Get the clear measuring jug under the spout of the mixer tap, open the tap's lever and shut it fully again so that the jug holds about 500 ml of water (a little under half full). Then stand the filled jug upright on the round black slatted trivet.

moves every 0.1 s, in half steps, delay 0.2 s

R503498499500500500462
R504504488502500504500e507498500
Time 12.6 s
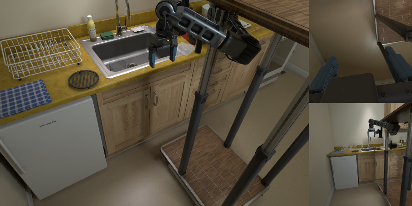C544 R511632451500600500586500551094e594608445

R502514470504500508500e522502500
R499532441508498513500e524528500
R495552419512498518500e522552500
R492564402514498522500
R493572393513498526500
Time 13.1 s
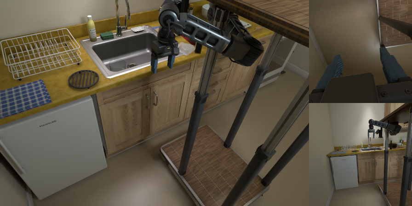C544 R510639441492600506585504552064e598613445

R494578389510498528500
R494582389507496529500
R497584391506496531500
R502588392503494534500
R507590395501494537500
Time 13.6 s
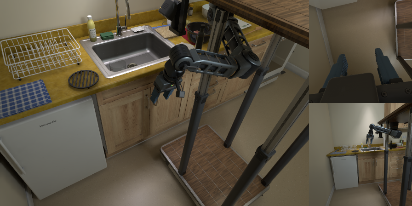C544 R508659413469594515582518555056e601630447

R511592400497492539500
R518596408495490543500
R524602412493486546500
R531602424490482549500
R536606430488478553500
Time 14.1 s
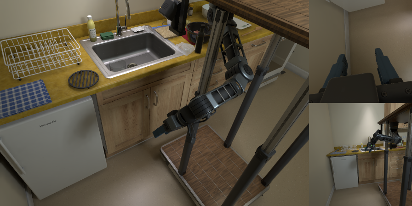C544 R510682390440579512569542559056e602645451

R544610440484472555500
R549612451482466554500
R552610463482460551500
R558612472481454548500
R567614483482448541500
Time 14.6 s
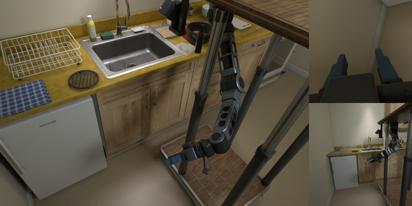C544 R521713374410540484522574563056e604674467

R577612495484446533500
R586606506489446526500
R595604514494446520500e483560581
R601600523495446514500e486552580
R603596530499446509500e490548578
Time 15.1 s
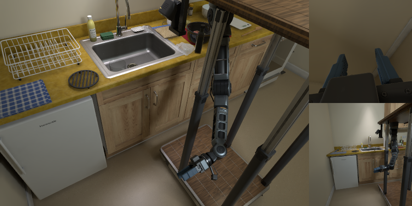C544 R541741373420512441473581552056e600694487

R606596537505446506500e493546578
R606592537511448502500
R605594541517448500500
R607598545524448497500
R607600550532448493500
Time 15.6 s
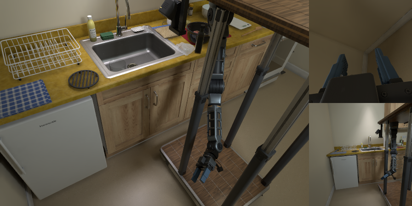C544 R568766382454514412449577539056e598704506

R603602554538448490500
R597600560544450489500
R593598569550454491500
R586594584553456490500
R578590598556458490500e492508533
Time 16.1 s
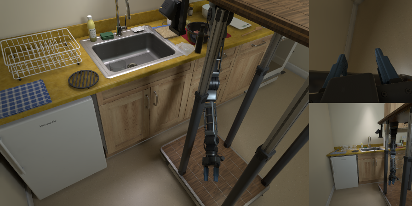C544 R591790395492544410439569539056e595709517

R557586607553468493500e484508530
R542584619550476501500e487508530
R528580621542484502500e493508534
R514578627538488505500e498506538
R499574628532492507500e503506541
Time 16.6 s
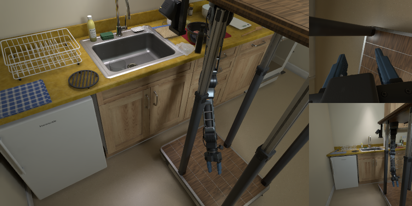C544 R608816426518581443429550550056e594711528

R483568627526496508500
R469566629526498508500
R457560626524500507500
R449554616523498509500
R443546604523498509500
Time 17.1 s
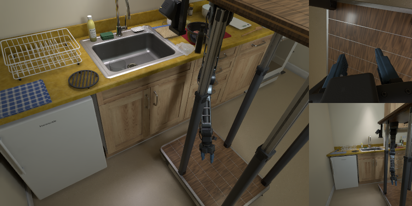C544 R602834458514593465425533557056e594713539

R448532578519498508500
R459522556514500505500
R473510532509500504500
hold
hold
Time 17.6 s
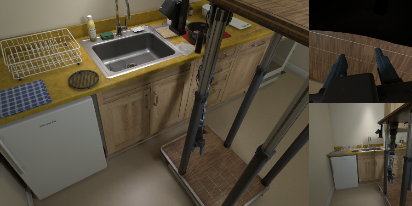C544 R591842477510597479423521560056e594713542

R501500498
hold
R500498500
hold
hold
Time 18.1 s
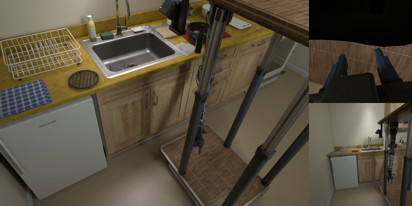C544 R590842478509598480423519560056e594713542

R501494498e499496502
R501480498e499482502
R500462500e501466503
R500448500e502456508
R500446500e502456511
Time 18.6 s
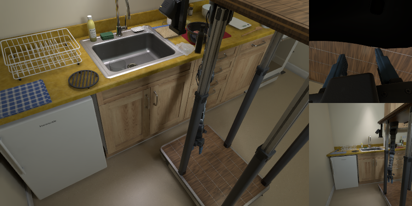C544 R590840478509598480423519560056e594712543

R502452501e501458506
R501454498e501458503
R501458498e499458497
R501466498e496458488
R500480500e495468482
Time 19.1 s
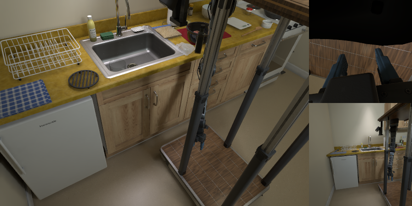C544 R590826478509598480423519560056e594699545

hold
hold
hold
hold
R484490516503498499500
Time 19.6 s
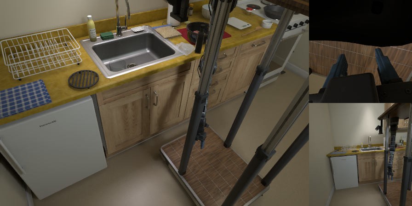C544 R590824478509598480423519560056e593694542

R464482534507496500500
R440472556514494500500
R421462565520492499500
R405450568526488498500
R397436560529486500500
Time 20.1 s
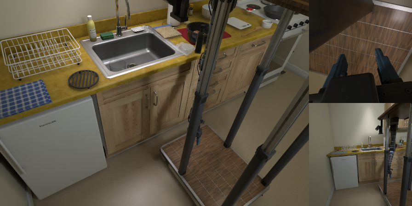C544 R579819488510599489420515559056e594694551

R393420545530486502500
R397408533532488503500
R403398518530488506500
R408390510526488511500
R412382505524488514500
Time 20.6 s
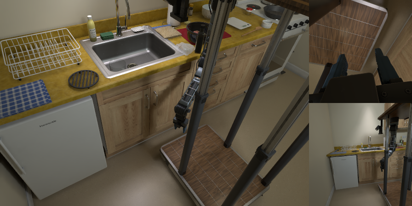C544 R552798500509598515414500551056e594694552

R420378503522488518500
R424374504520488521500e489500498
R427372503516490523500
R432370504515490525500
R432366507513490526500
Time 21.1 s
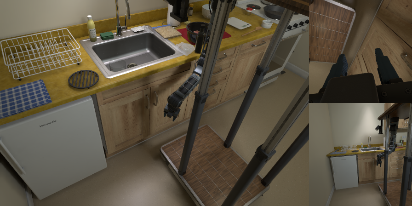C544 R532767501491594532411478540056e592694551

R435366509513492526500
R436368512512494528500
R435368516510494528500
R434370522510496528500
R429372529510498528500
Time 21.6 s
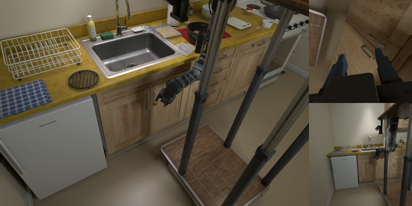C544 R515734505468586539416455531056e591695549

R425376538509502526500
R422382546508508523500
R421388550506514519500
R420394556504520515500
R416398561501526513500e446484416
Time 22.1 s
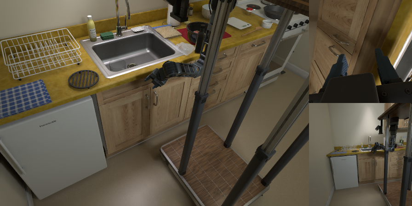C544 R495703516454576546429437531056e586694540

R415410567496532509500e434476406
R415420570491536506500e417464402
R412430578483544503500
R412440578473548503500
R420460574463552504500e381428437
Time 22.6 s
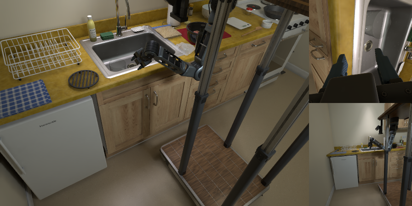C544 R475683532463575554443435551056e573689522

R432478567459554506500e389418435
R444496553457554506500e406412432
R457512538457552509500e423424454
R468522529458556512500e440442478
R478532521460558512500e456462494
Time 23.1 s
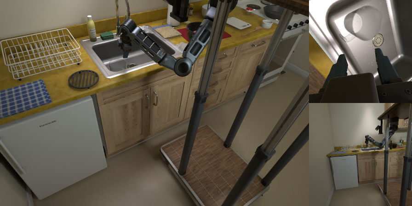C544 R456679551484592535483463591056e540666502

R486540513466560513500e473474496
R494548508471562514500e487484494
R501556503475564515500e501494488
R504560498482566512500e509500487
R506560495489562509500e515504486
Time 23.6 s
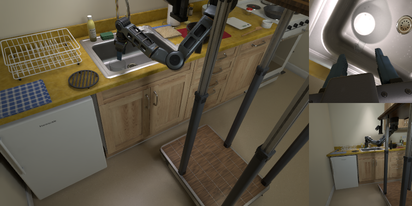C544 R452691555486598514538492592056e533660500

R509554494494556508500e519504486
R511542495498544506500e516506487
R509528497501532503500
R507512497
hold
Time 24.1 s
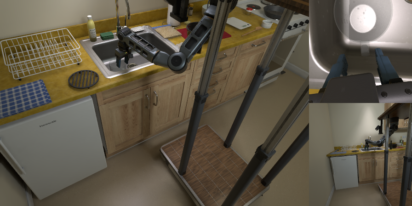C544 R454705554487598515575500566056e537661497

R503496499500500500500
hold
R504498501499502502497
R509510504
R512526508500504500500
R506540512500504500500
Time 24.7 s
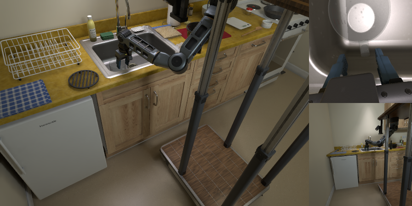C544 R454706554487598516577500564053e538662497

R498548513
R494552515
R494550513
R494540508
R495526507
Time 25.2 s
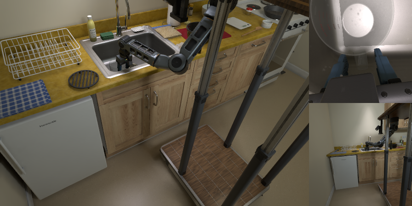C544 R454719557487598516578500563053e538665502

R499512504
R502502501
hold
hold
hold
hold
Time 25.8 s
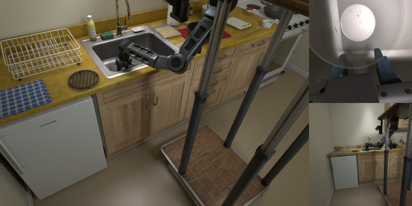C544 R453724559487598516578500563053e538666504

R504492498
R504490498
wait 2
R503496499500502500460
R503496499500502500460
R503496499500500500460
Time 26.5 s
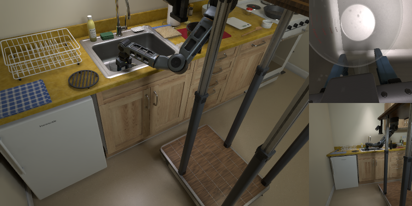C544 R453723559487598516578500562053e538666503

Re499494494
R503496499502500501460
R503496499502500501460
hold
R503496499
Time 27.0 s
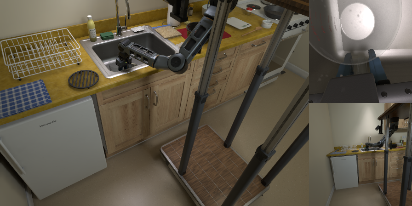C544 R453723558487598516578500562026e538666503

hold
hold
R505478506
R507462517500498500500
R514464546
R522478574500496500500
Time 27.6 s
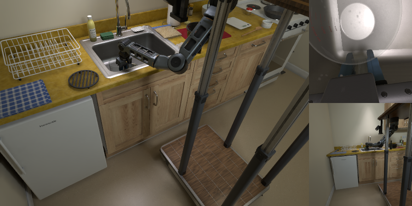C544 R453721559487598516578500562026e538665503

R530490591500494500500
R531492596502492501500
R530494601502494501500e485510546
R528494600502494501500e480504547
R528496600502494501500
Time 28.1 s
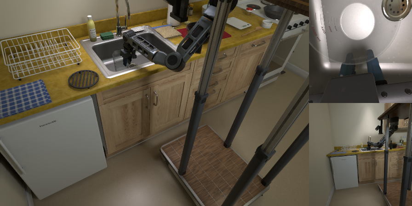C544 R460717582487598515574500567026e534668513

R530496601502494501500
R531496599502494501500
R529496595502494501500
R525502580502494501500
R521512565
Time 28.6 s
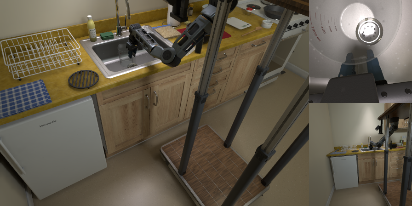C544 R467718608486598515571500571026e529669528

R513520538e495500525
R507524517
R503514502
R503504499
R503496499500498500500
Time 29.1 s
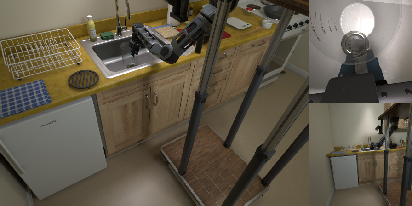C544 R470723618485598515569500572026e528669534

R503496499
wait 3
R503498499
hold
hold
R503500499500500500519
hold
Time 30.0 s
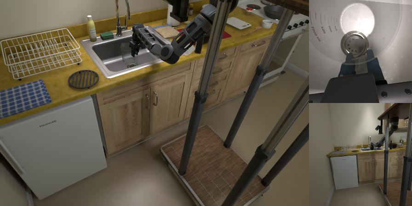C544 R470723618485598514569500573026e528669534

hold
hold
hold
hold
R502482497
R506462495
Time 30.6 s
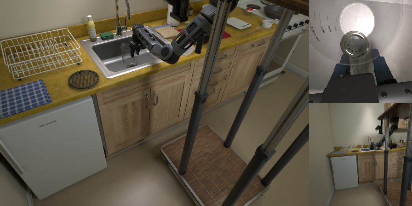C544 R470723618485598514569500573045e529670534

R512436496499498502500
R519414504501492503500e486488493
R521406519504482505500e484488506
R522418539506472509500e487492525
R525434556505466511500
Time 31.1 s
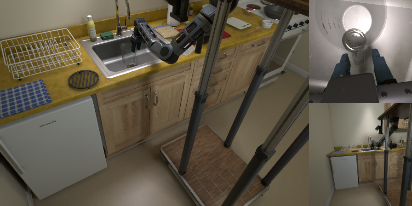C544 R473707618482597514564500577045e526668533

R526438561506464512500
R523438562506464512500
R517436563505464513500
R507434571505464513500
R491430579505464513500e464458584
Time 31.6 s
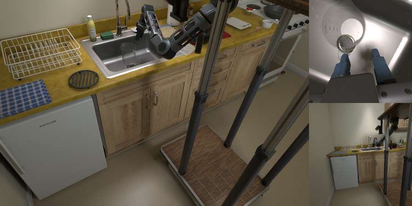C544 R478691634468594511537501593045e523666547

R475430582504468512500e460444589
R459432584504474512500e462434590
R450438580502480511500e469432588
R443442579502482511500e474428587
R439446577502484508500e481424587
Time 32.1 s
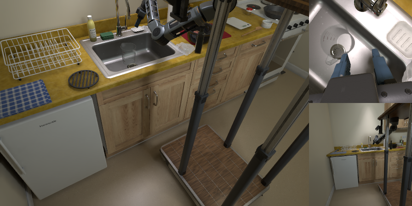C544 R470675655457590504511501599045e514651569

R437452573502486508500e490424585
R438474562502488508500e498438574
R442508542503492507500e504462554
R453532519502496504500e507486529
R466538503e505498513
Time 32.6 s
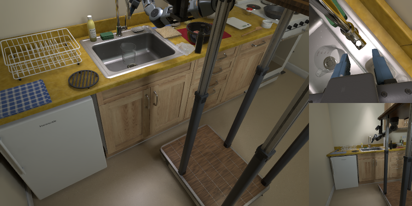C544 R454668672451587499498500600045e512635590

R480528498
R491514496
hold
hold
hold
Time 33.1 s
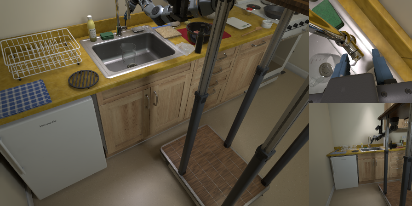C544 R449674673450587499498500600045e513634591

R496502492500500500496
R491508484
R490510483
R494506488
R496500492499500502496
hold
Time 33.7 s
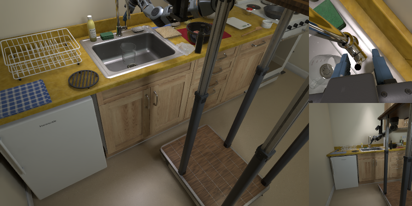C544 R447676671450587499498500600041e513636589

R501496498500500500496
R503496499
R503496499500500500496
hold
R503496499500500500496
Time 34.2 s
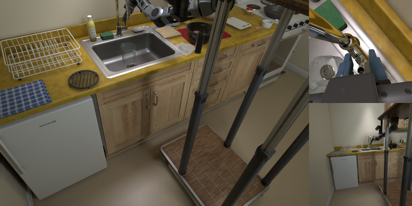C544 R447677670450587499498500600029e513636589

hold
R501496498500500500496
hold
R504494498500500500496
R504494498
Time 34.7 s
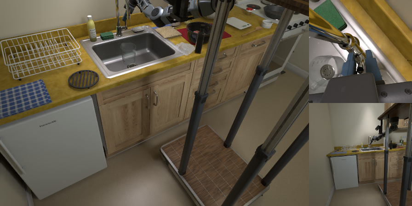C544 R447677670450587499498500600021e513636590

R503496499502500501496
hold
R501498498500500500496
hold
hold
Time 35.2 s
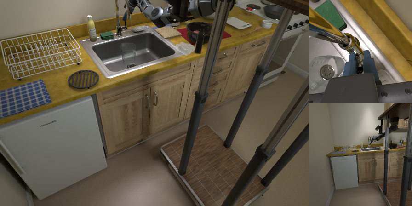C544 R447677670450587499498500600015e513636589

R503498495507500505500
R507498490515500510500
R509498484523500516500
R511500481529500518500
R511502481534500518500e515568425
R511504481535500519505e523568428
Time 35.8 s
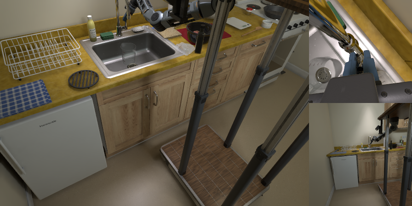C544 R448676668443582509498488599014e514646579

R511506481534498521500e531568434
R511508484532498520500e538564441
R510508485530500516500
R508508488525500513500
R505506493516500509500
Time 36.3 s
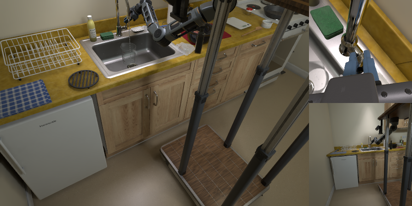C544 R450677664430565530503460592014e521662563

hold
R502502501
hold
hold
hold
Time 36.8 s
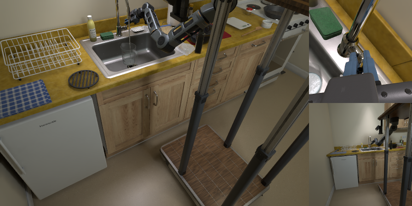C544 R451677662427558535505453588014e524665560

hold
hold
hold
hold
hold
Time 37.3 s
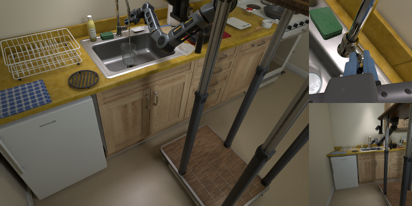C544 R451677662427558535505452588014e524666560

hold
hold
hold
hold
hold
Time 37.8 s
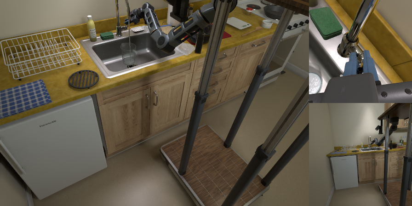C544 R451677662427558535505452588014e524666560

hold
hold
hold
hold
hold
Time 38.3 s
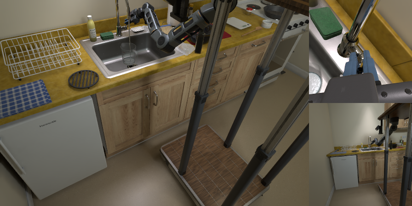C544 R451678662427558535505452588014e524666560

hold
hold
hold
hold
hold
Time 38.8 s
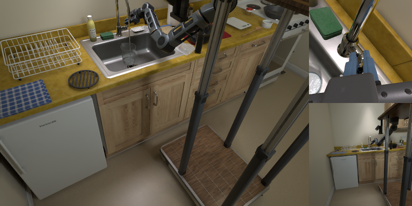C544 R451678662427558535505452588014e524666560

hold
hold
hold
hold
hold
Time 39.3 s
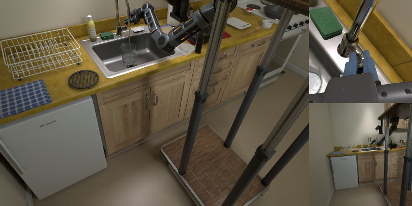C544 R451678662427558535505452588014e524666560

hold
hold
hold
hold
hold
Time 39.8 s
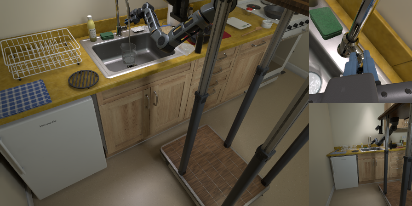C544 R451678662427558535505452588014e524666560

hold
hold
hold
hold
hold
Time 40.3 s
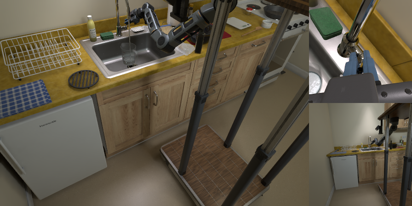C544 R451678662427558536505452588014e524666560

hold
hold
hold
hold
hold
